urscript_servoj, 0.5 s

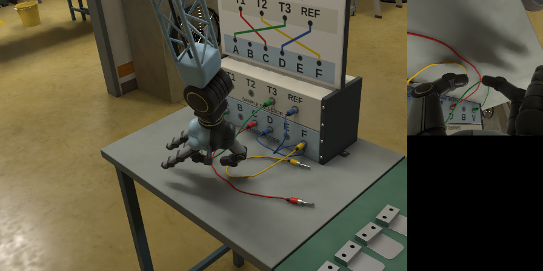R joints 31 80 13 90 -139 -13 -25, 701 -138 51, 18 31 -93, -72 68 9, 26, tips 0 -26 158, 30 125 157, 0 23 160, -30 125 157. Torso joints 936. Camera 190 -979 735, 43 74 -52, 83 -55 -10
servoj([0.5419, 1.3925, 0.2256, 1.5713, -2.4265, -0.2260, -0.4316])
rq_move(212)
set_thumb([0.000, -0.026, 0.158])
set_index([0.030, 0.125, 0.157])
set_middle([0.000, 0.023, 0.160])
set_ring([-0.030, 0.125, 0.157])
set_torso([0.936])

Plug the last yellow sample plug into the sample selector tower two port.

servoj([0.4528, 1.4500, 0.1745, 1.4244, -2.4270, -0.2931, -0.3606])
rq_move(211)
set_middle([0.000, 0.024, 0.160])
set_torso([0.938])
